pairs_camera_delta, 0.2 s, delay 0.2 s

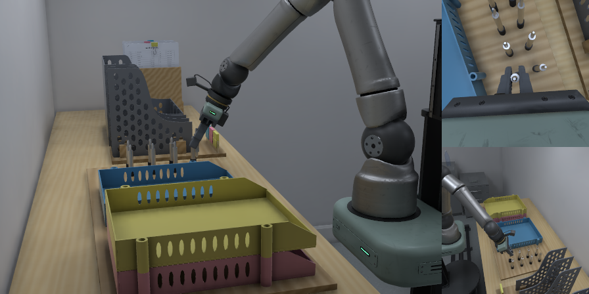R -71 -12 1550, -48 85 23, 1 -25 97, 12. Camera 468, -1 -97 -25

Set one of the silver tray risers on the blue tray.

position x=-5 y=-24 z=-69 rotation rx=-0.1 ry=+0.0 rz=-0.1 grip=-11
